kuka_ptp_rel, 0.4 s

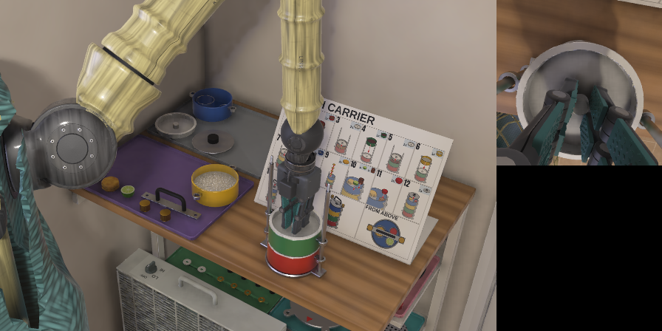R joints 155 42 -59 129 55 -4 111, 249 -661 980, 2 -1 -100, -80 -61 -1, 15. Torso joints 815. Base. Camera -882 -269 1985, 79 -20 -59, -23 -97 2

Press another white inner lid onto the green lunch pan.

PTP_REL {A1 0.00, A2 0.93, A3 0.29, A4 -0.34, A5 0.02, A6 0.67, A7 -0.21}
GRIP(0.0)
